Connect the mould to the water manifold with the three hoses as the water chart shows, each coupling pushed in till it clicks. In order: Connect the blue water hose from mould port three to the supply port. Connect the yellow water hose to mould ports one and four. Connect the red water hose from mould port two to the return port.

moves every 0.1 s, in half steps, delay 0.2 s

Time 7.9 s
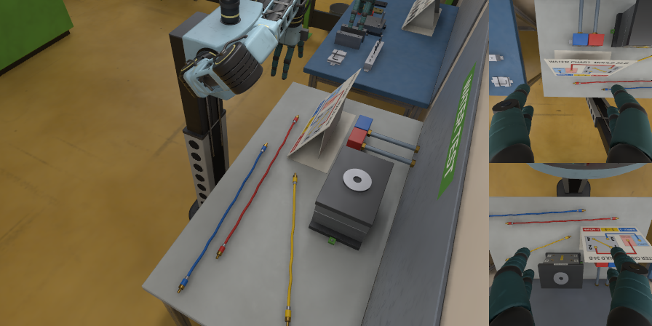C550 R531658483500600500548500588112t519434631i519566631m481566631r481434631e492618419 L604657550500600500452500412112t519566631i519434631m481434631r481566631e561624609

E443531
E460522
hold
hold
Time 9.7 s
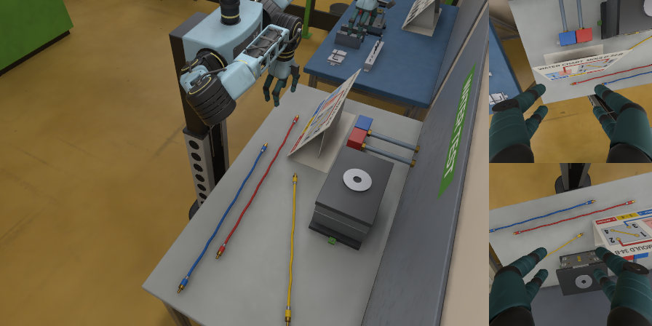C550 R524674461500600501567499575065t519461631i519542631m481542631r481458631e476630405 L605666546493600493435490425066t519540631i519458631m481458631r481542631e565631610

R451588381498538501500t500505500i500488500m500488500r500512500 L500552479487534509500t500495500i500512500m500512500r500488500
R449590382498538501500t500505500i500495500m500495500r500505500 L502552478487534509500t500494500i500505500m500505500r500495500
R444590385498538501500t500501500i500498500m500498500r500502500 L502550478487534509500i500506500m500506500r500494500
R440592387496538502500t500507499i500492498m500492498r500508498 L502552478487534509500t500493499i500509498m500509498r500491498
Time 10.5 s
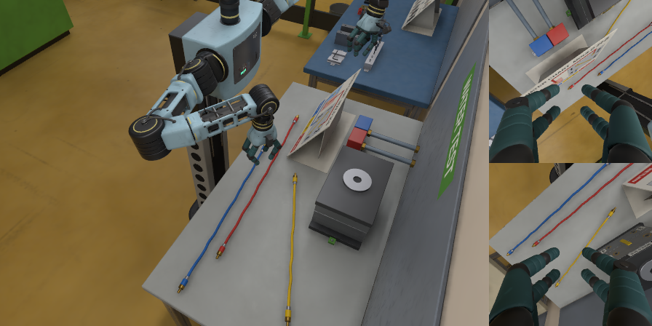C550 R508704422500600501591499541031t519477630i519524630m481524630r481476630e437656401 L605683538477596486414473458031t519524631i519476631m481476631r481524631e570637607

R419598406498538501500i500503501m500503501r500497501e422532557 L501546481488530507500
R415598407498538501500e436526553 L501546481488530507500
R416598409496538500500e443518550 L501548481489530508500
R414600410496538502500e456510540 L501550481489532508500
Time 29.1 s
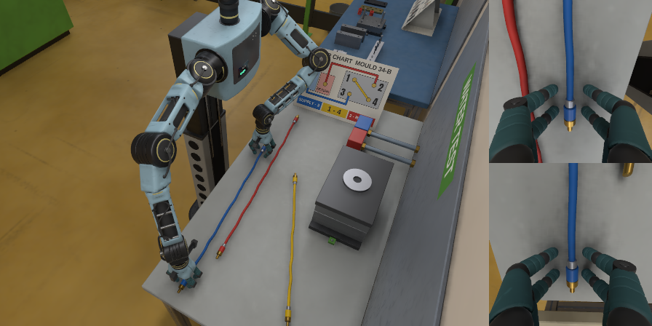C550 R444788361500600500590500456033t519475631i519525631m481525631r481475631e436669402 L515788506500600500410500544035t519525631i519475631m481475631r481525631e569699549

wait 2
Rt500506500i500495500m500495500r500505500 Lt500495500i500504500m500504500r500496500
hold
Rt500506500i500495500m500495500r500505500 Lt500495500i500504500m500504500r500496500
Rt500506500i500495500m500495500r500505500 Lt500495500i500504500m500504500r500496500
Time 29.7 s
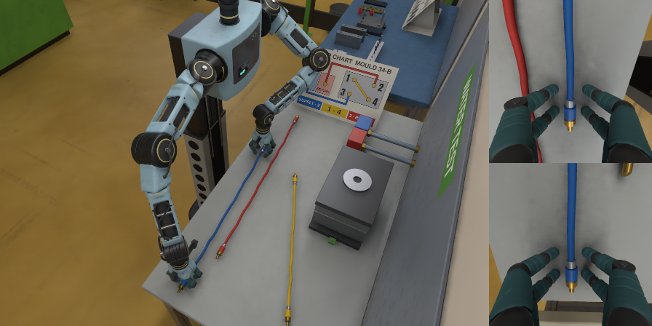C550 R444788361500600500590500456026t519479631i519522631m481522631r481478631e436669402 L515788506500600500410500544029t519522631i519477631m481477631r481522631e569699549

Rt500506500i500495500m500495500r500505500 Lt500495500i500504500m500504500r500496500
Rt500506500i500495500m500495500r500505500 Lt500495500i500504500m500504500r500496500
Rt500506500i500495500m500495500r500505500 Lt500495500i500504500m500504500r500496500
Rt500506500i500495500m500499500r500501500 Lt500495500i500504500m500504500r500496500
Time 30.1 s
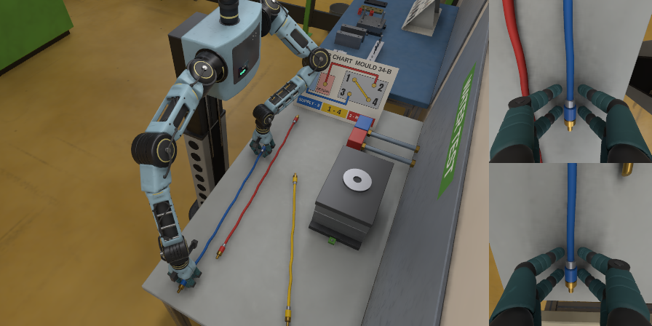C550 R444788361500600500590500456015t519485631i519517631m481517631r481483631e436669402 L515788506500600500410500544020t519517631i519481631m481481631r481518631e569699549

Rt500506500i500495500 Lt500495500i500504500m500504500r500496500
Rt500507499i500494499 Lt500495500i500504500m500499500r500501500
Rt500506499i500493499m500499499 Lt500495500i500504500r500501500
Rt500510496i500487495m500488496r500512496 Lt500494500i500504500
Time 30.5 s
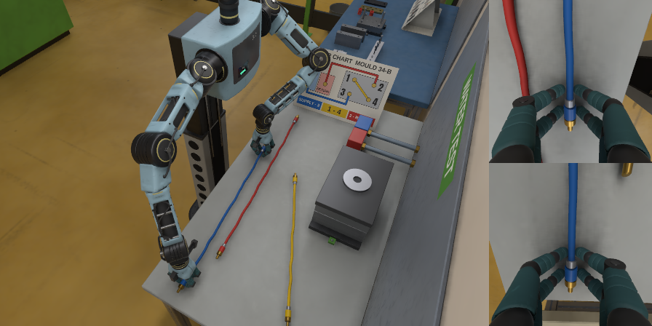C550 R444788361500600500590500456008t519490633i519514632m481517632r481484632e436669402 L515788506500600500410500544009t519511631i519486631m481483631r481516631e569699549

Rt500522488i500469483m500469484r500530484 Lt500494500i500501500
Rt500532478i500456466m500456469r500543469 Lt500493499
Rt500534475i500454462m500454464r500545464 Lt500491495i500513495m500511496r500489496
Lt500479487i500532483m500530485r500470485
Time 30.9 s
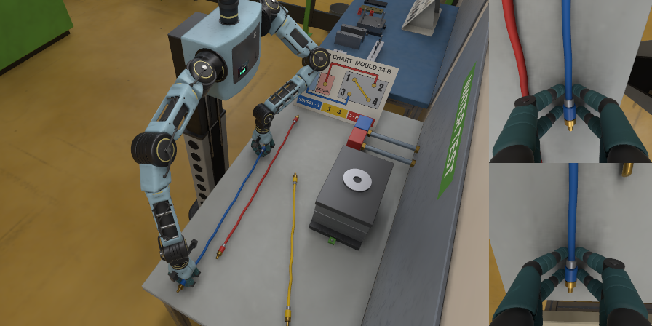C550 R444788361500600500590500456005t519491632i519513632m481515631r481486631e436669402 L515787506500600500411500545008t519508633i519484632m481481631r481517631e569699549

Lt500469478i500545467m500543471r500458470
Lt500466476i500546463m500544467r500457466
Lr500457466
hold
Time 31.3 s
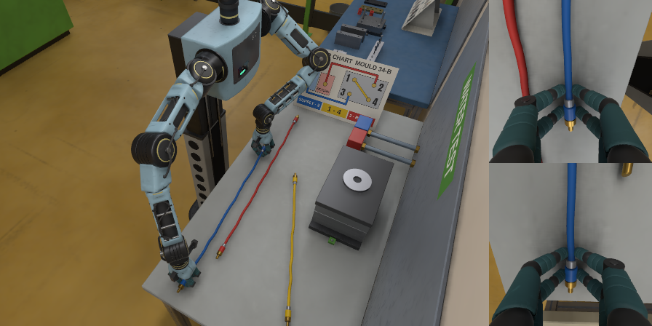C550 R444788361500600500590500456005t518491632i519512631m481515631r481486631e436669402 L515788506500600500410500545005t518508632i519487631m481485630r481513630e569699549

Lt500467476
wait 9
R499494503 L499496503
R500486504 L498488501e505490493
R500468504 L498470501
R501446506 L497450499
R500430509 L495434498
R500424509 L496424497
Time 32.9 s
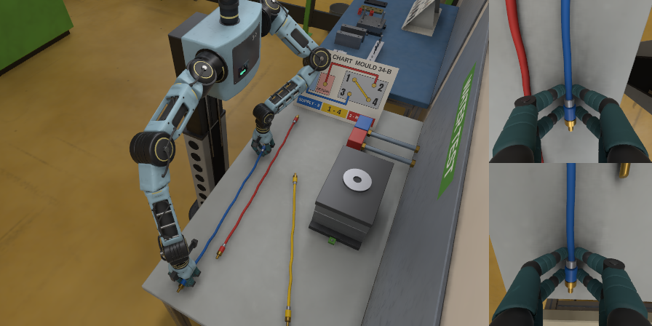C550 R445786361500600500590500456005t518491632i519512631m481515631r481486631e434667403 L515786506500600500410500545005t518508632i519487631m481485630r481513630e570698548

R499430507 L495430498500502500500
R500444504 L497444499e511474492
R500462504 L498464501
hold
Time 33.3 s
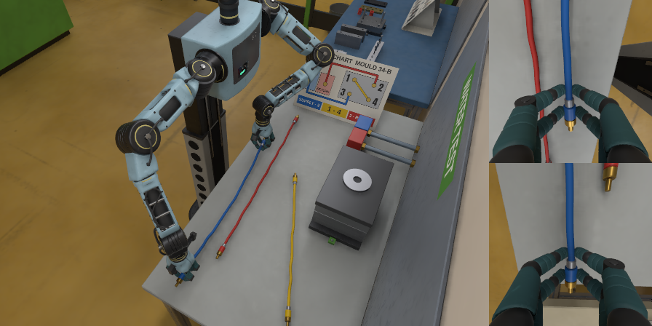C550 R445775361500600500590500456005t518491632i519512631m481515631r481487631e425661407 L515775505500600500411500545005t518508632i519487631m481485630r481513630e572694548

hold
hold
hold
R508492511500496500500 L508494507500502500500
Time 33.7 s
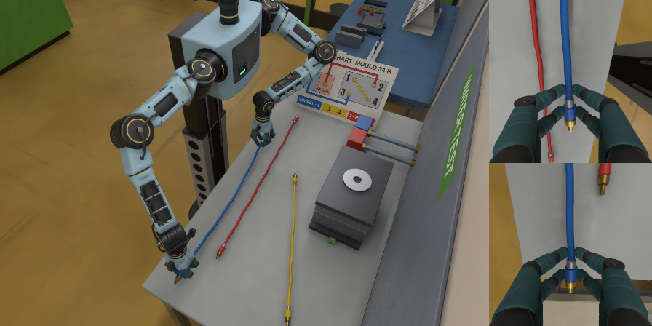C550 R445770362500600500590500456005t518491632i519512631m481515631r481487631e422659409 L515770505500600500411500545005t518508632i519487631m481485630r481513630e574691547

R521484518500492500500 L522488515500506500500
R544472535500486500500 L546476530500516500500
R565460551500478500500 L568464545500524500500
R583450564502472499500 L586454558500530500500e551424577
R595444573502468499500 L597448565500534500500e548412592
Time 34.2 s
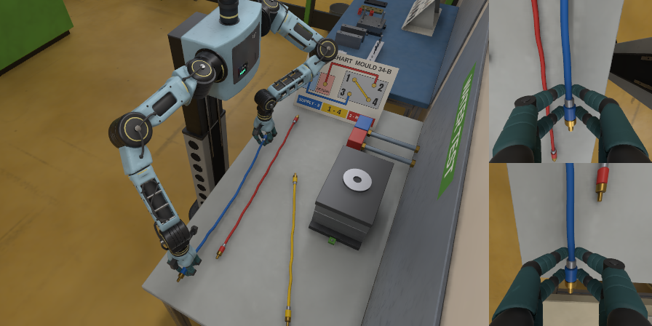C550 R449768365500600500592500460005t518491632i519512631m481515631r481487631e420657410 L519768507500600500413500550005t518508632i519487631m481485630r481513630e578687553

R599442576502468499500 L603446567500536500500e539406604
R601442579500466500500 L605446566500536500500e525406612
R602448581500464500500 L603450562500538500500e512412617
R603456585502464499500 L598456558501538502500e495438624
